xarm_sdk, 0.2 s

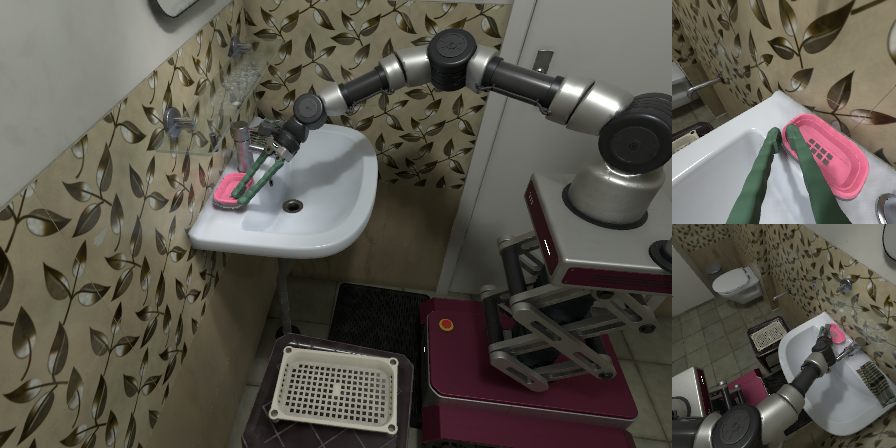R 852 24 867, 58 54 -61, 78 -60 21, 8. Camera 522 764 1501, 10 -73 -68, -99 -13 0
arm.set_servo_cartesian([852.1, 23.5, 867.1, 161.1, -49.9, 67.2])
arm.set_gripper_position(68)

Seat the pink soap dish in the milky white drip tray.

arm.set_servo_cartesian([852.3, 23.7, 867.3, 161.3, -49.9, 67.1])
arm.set_gripper_position(246)
